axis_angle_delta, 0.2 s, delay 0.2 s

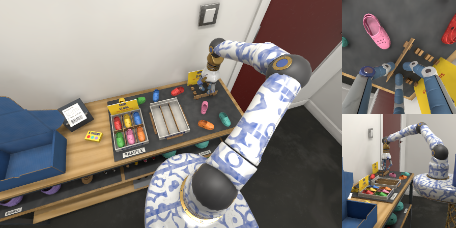R 534 -233 65, 0 0 -100, 100 0 0, 21, tips 0 -18 147, 16 9 147, -16 10 146. Base. Head -17 56. Camera 8 130 733, 53 -16 -83, -29 -96 0

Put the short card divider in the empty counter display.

position: 0.0 0.0 -1.5; rotation: -0.15 -0.09 0.98 0.5; thumb: 0.0 0.1 0.0; index: 0.0 0.0 0.0; middle: 0.0 0.0 0.0
base: 0.0 0.0 0.0
